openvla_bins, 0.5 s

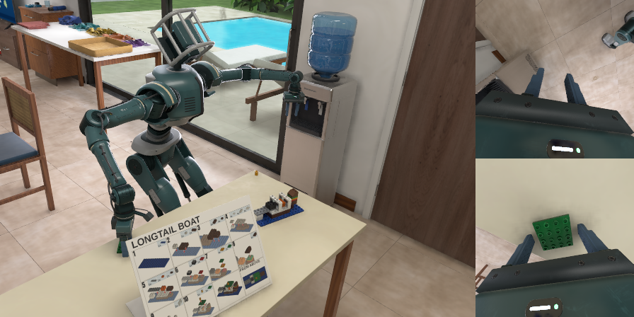R -390 304 1443, -6 89 46, 11 46 -88, 86. L 301 -251 2289, -6 88 46, -99 0 -14, 41. Base. Camera 967, 6 -89 -46

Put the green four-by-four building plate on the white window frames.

128 128 128 128 128 128 101 128 128 128 128 128 128 96 128 128 128
